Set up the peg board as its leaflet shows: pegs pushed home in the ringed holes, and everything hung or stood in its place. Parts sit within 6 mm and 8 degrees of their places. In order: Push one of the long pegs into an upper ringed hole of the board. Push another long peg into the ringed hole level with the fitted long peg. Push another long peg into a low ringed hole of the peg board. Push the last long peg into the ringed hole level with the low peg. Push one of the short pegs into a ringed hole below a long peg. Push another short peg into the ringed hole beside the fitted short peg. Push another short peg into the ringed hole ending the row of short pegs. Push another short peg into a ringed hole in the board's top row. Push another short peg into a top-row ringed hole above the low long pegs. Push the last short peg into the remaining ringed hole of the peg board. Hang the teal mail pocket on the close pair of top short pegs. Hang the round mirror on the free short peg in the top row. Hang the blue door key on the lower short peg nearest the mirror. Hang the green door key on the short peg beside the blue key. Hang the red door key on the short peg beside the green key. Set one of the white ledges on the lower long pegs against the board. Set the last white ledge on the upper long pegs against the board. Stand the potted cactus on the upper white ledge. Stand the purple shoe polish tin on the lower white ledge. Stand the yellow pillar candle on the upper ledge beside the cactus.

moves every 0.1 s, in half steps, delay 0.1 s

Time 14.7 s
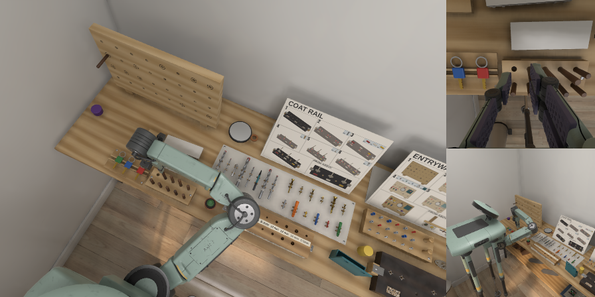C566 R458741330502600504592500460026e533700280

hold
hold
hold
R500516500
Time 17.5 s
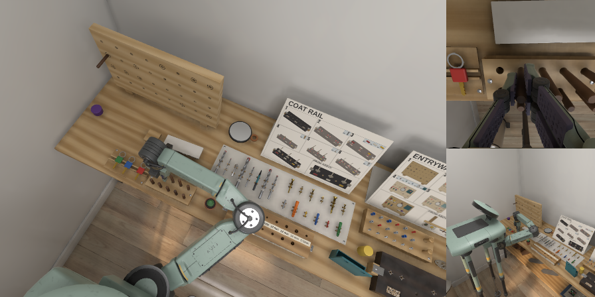C566 R460756327500600500592500460009e536706280

R495432510506500498500
R488422525514500493500
R477434544523500490500e467454518
R468454560531500486500e460456525
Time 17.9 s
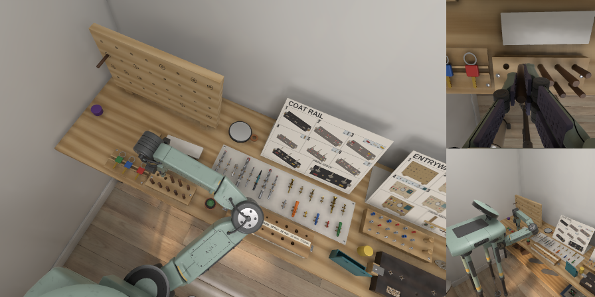C566 R458742331503600507591500460009e531697282

R467470568537500483500e456460527
R467476570537500483500
R467476570537500485500e458476527
R465476571539500485500e456496537
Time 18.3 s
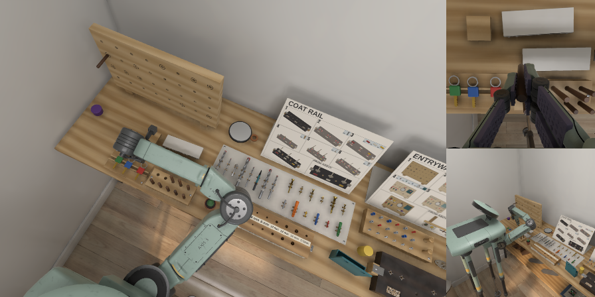C566 R451735345515594531591499460008e521689288

R465476569539500485500e456498537
R465476569539500483500e454488531
R467476568537500483500e454500535
R467476568537500485500e454508535
